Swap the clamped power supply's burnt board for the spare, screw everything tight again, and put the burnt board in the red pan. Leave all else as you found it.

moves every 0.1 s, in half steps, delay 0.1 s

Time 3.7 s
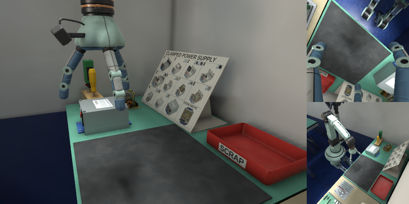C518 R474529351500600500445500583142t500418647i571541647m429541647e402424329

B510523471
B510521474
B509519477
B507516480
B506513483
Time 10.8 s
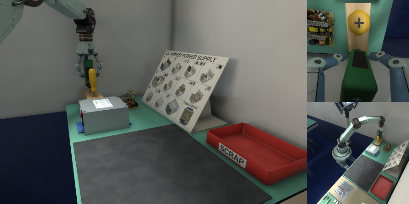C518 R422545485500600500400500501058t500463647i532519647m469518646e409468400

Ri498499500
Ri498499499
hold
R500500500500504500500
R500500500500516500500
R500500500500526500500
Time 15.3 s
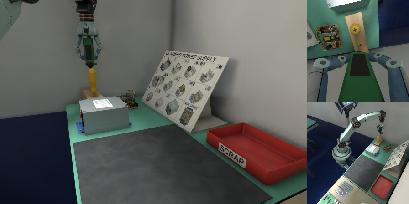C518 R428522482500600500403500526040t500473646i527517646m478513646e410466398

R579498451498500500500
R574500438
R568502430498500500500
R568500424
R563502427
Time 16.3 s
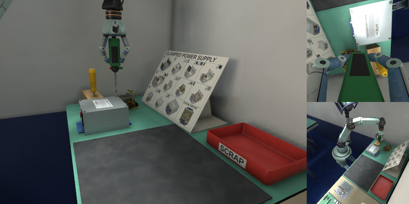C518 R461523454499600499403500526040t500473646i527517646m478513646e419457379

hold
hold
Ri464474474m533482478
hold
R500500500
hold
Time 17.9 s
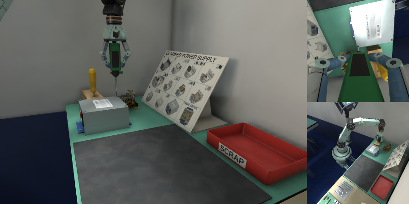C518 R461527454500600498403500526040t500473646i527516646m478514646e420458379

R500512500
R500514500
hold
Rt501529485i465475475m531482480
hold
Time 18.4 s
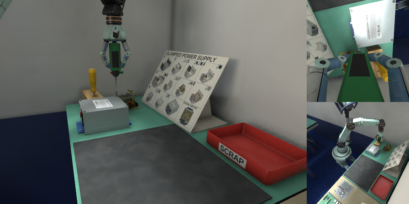C518 R461527453500600499403500526040t500473646i527516646m478513645e419457379

hold
hold
hold
hold
hold
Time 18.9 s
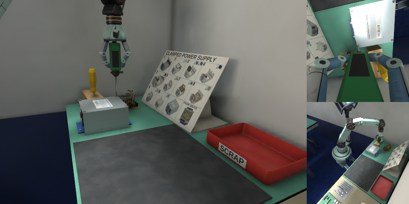C518 R461527453500600499403500526040t500473646i527516646m478513645e419457379

hold
hold
Rt501530485m530482481
Rt500530484i464479477m533481477
hold
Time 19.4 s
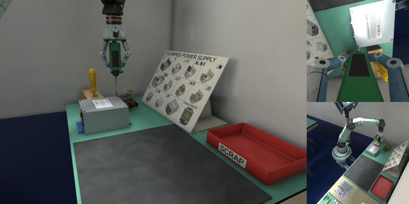C518 R461527453500600499403500526040t500473646i527516646m478513645e419457379

hold
R500516502
hold
R500516502
hold
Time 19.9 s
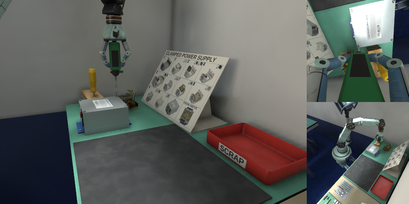C518 R461527453500600499403500526040t500473645i527517646m478513645e419457379

R500516502
hold
R500514502
hold
hold
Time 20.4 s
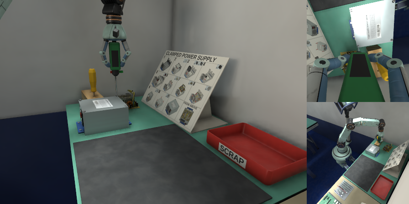C518 R461527453500600499403500526040t500473645i527517646m478513645e419457379

hold
R500512502
hold
hold
hold
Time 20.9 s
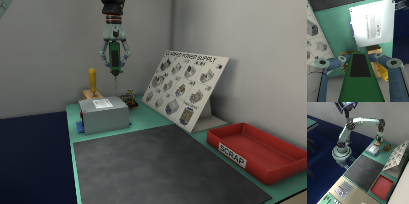C518 R461527453500600498403500526040t500473645i527517646m478513645e419457379

R500504500
R500498500
R501496502
R500492502
R500482500
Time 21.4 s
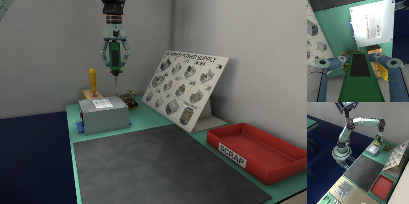C518 R461526454500600498403500526040t500473645i527517646m478513645e419458379

R501476494
R512480474
R524486450
R533494430
R540498419
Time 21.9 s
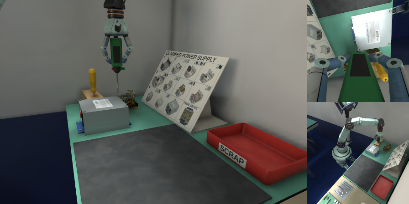C518 R464522448500600498403500526040t500473645i526517646m478513645e419455375

R541500415
R539500415
R530500433
R524498452
R512498476
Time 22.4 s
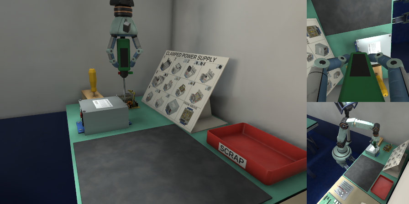C518 R475523425499600499403500526040t500473645i526517646m478513645e417450363

hold
hold
hold
R500506498
R499512498
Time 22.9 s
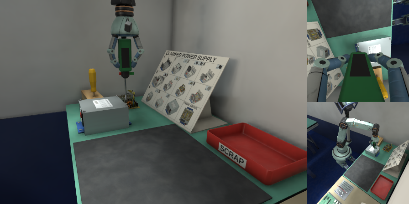C518 R476523423500600498403500526040t500473645i526517646m478513645e417450362

R498514500
R500512500
R500514500
R500514500
R500510500
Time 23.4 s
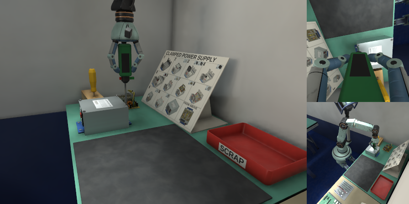C518 R476527423500600498403500526040t500473645i526517646m478513645e417450362

R500514500
R500516500
R500516500
R500518500
hold
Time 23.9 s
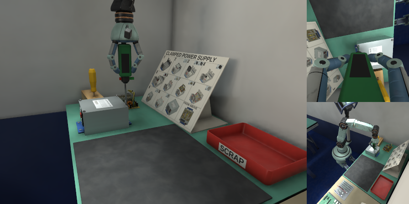C518 R476527423500600498403500526040t500474645i526517645m478513645e417450362

hold
hold
hold
R500518502
hold
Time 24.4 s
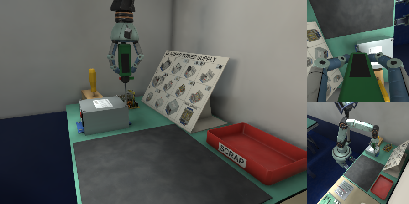C518 R476527423500600498403500526040t500474645i526517645m478513645e417450362

hold
hold
hold
hold
R500518502
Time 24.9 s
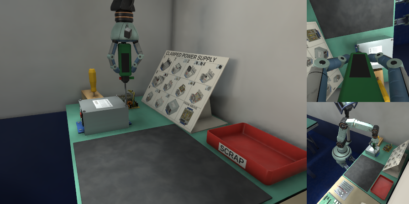C518 R476527423500600498403501526040t500474645i526517645m478513645e417450362

hold
hold
hold
R502518500
hold
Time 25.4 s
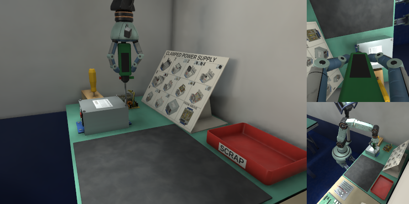C518 R476527423500600498403501526040t500474645i526517645m478513645e417450362

hold
hold
R500516502
hold
R500516500
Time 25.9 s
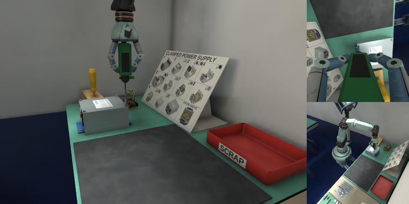C518 R476527423500600498403500526040t500474645i526517645m478513645e417450362

hold
hold
R500514502
hold
hold
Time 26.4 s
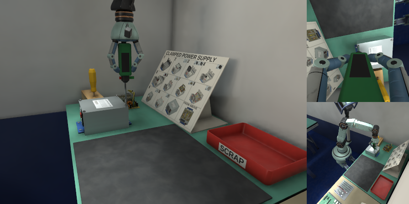C518 R476527423500600498403500526040t500474645i526517645m478513645e417450362

hold
R500506500
R500500500
R502498500
R500496500
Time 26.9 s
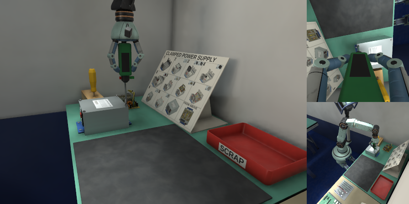C518 R476526423500600498403500526040t500474645i526517645m478513645e417450362

R500490500
R496484499
R485480494
R471478485
R451486474
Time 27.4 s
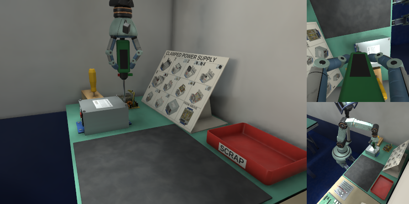C518 R474523422500600498403500526040t500474645i526517646m478513645e416449361

R432496467
R422500465
R421498463
R422498463
R426500464
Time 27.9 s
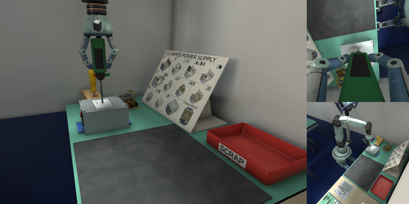C518 R454523413500600498403501526040t500474645i526517646m478513645e404444348

R439500471
R458500480
R480498491
R494498499
hold
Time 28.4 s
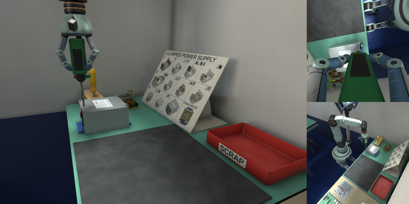C518 R442523407500600498403501526040t500474645i526517646m478513645e396442337

hold
R500504498
R500510498
R500512500
R498512500
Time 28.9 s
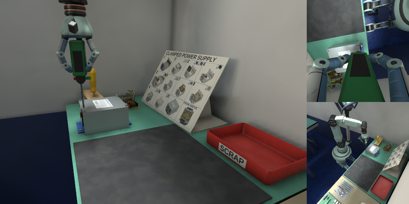C518 R442525407500600498403500526040t500474645i526517646m478513645e396442337

R500512500
R500512500
R500512500
R500510500
R500512500
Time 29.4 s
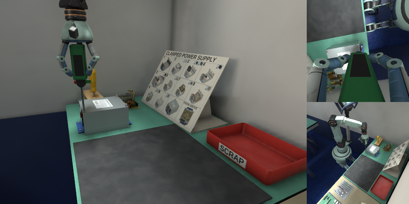C518 R442527407500600498403500526040t500474645i526517645m478513645e397442338

R500514500
hold
hold
hold
hold
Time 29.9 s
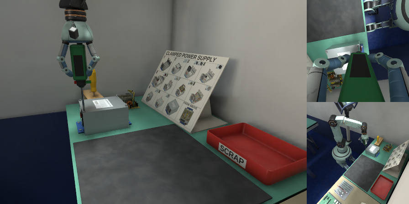C518 R442528407500600498403500526040t500474645i526517645m478513645e397442338

hold
hold
R498514500
R498516500
hold
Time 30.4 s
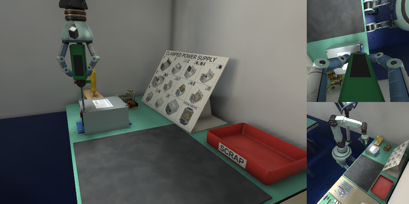C518 R442528407500600498403500526040t500474645i526517645m478513645e397442338

hold
hold
R500516500
hold
R498516500
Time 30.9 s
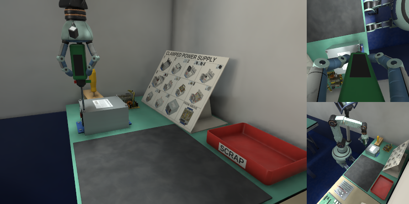C518 R442527407500600499403500526040t500474645i526517645m478513645e397442338

hold
R500514500
hold
hold
R498514500
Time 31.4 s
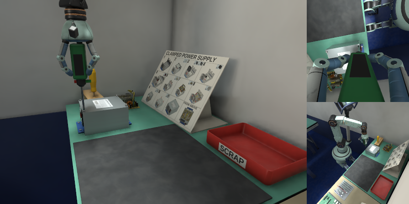C518 R442527407500600499403500526040t500474645i526517645m478513645e397442338

hold
hold
hold
hold
hold
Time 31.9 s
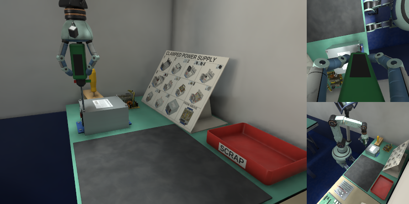C518 R442527407500600499403500526040t500474645i526517645m478513645e397442338

R500514500
hold
hold
hold
R498506500
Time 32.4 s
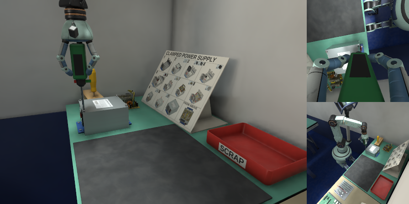C518 R442527407500600498403500526040t500474645i526517645m478513645e397442338

R500498500
R500496500
R500492500
R500484500
R497478503
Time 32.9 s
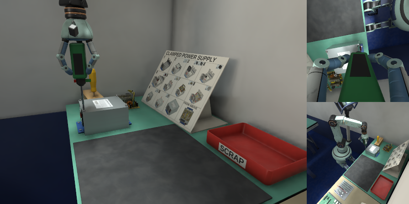C518 R442526407500600498403500526040t500474645i526517646m478513645e397442338

R488480524
R478486548
R469494571
R461500585
R459502587
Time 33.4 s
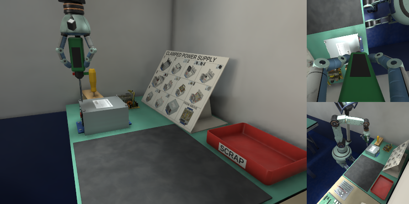C518 R437522419500600498403501526040t500474645i526517646m478513645e400443342

R460502583
R465502568
R476500548
R488498526
hold
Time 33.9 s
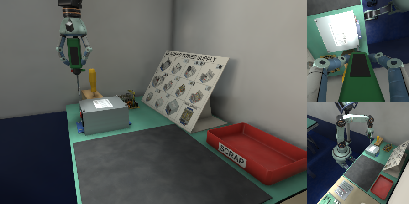C518 R428523437500600498403501526040t500474645i526517646m478513645e406445356

hold
hold
R502506500
R502512500
R500514500
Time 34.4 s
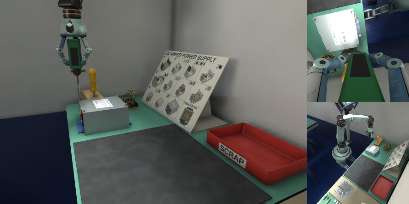C518 R428524438500600498403500526040t500474645i526517646m478513645e406445356

R500512498
R500512498
R500512500
R500512500
R500512500
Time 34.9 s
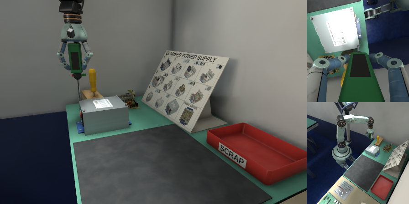C518 R428528438500600498403500526040t500474645i526517645m478513645e406445357

R500514500
R500516500
hold
hold
hold
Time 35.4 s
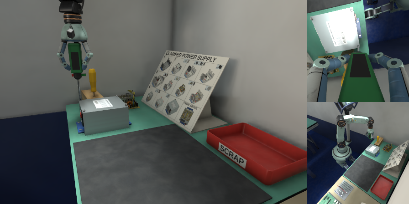C518 R428528437500600499403500526040t500474645i526517645m478513645e406445357

hold
hold
hold
hold
hold
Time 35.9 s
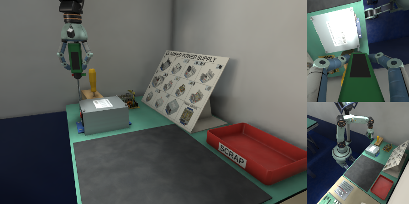C518 R428527437500600499403500526040t500474645i526517645m478513645e406445357

hold
R500518502
hold
hold
R498518500
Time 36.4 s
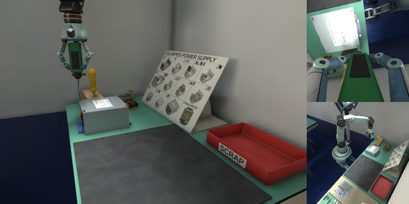C518 R428527438500600499403500526040t500474645i526517645m478513645e406445357

hold
hold
R500516502
hold
hold
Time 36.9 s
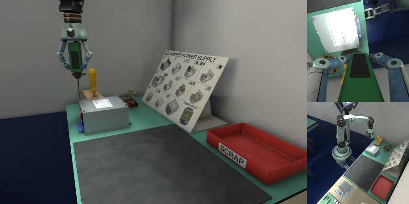C518 R428527438500600499403500526040t500474645i526517645m478513645e406445357

hold
R500516500
hold
hold
R498514500
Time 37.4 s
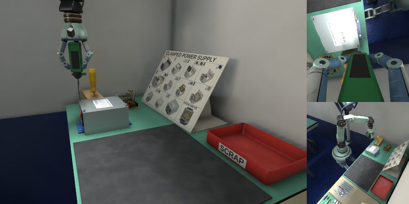C518 R428527438500600499403500526040t500474645i526517645m478513645e406445357

hold
hold
hold
R500512502
R500506502
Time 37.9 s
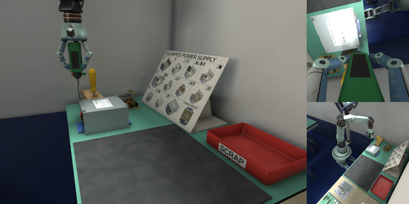C518 R428527437500600499403500526040t500474645i526517645m478513645e406445357

R500500500
R500496500
R500494500
R500484502
R497474505
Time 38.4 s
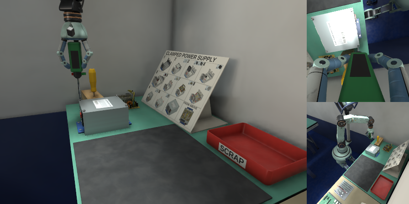C518 R428526438500600498403500526040t500474645i526517645m478513645e406445357

R489478528500496500500
R483486554500492500500
R476496574500488500500
R472498584500486500500
R473500586500486502500
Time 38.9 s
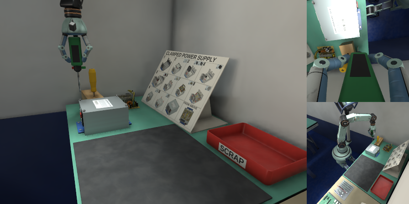C518 R424522451500600498402500519040t500474645i526517645m478513645e407448365

R479502589502488500500
R491504588502488500500
R500504588502486500500
R510508587502486500500
R516512578502488500500
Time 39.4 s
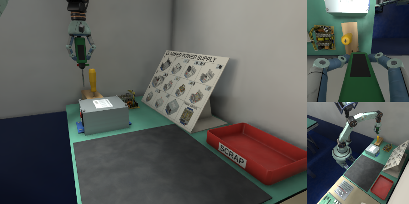C518 R420523475500600498400500506040t500474645i526517645m478513645e407458388

R512522552502492500500
R507532524
R503520507
hold
R500498500
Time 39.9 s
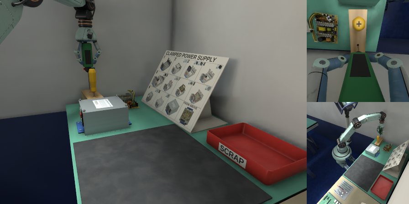C518 R423529485500600498400500501040t500474645i526517645m478513645e408468401

R500498500500498500500
hold
hold
R501512496
R499526496
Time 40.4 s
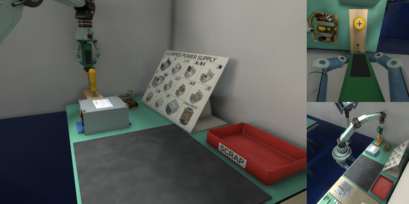C518 R423529485500600498400500501040t500474645i526517645m478513645e408468401

R499536498
R500542498
R500552498
R500558500
R498546500
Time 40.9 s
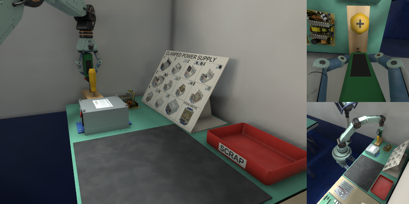C518 R423542485500600498400500501040t500474645i526517646m478513645e409468400

R498530500
R500512498
R500502498
hold
hold
R500500500t500515494i480487491m518489491
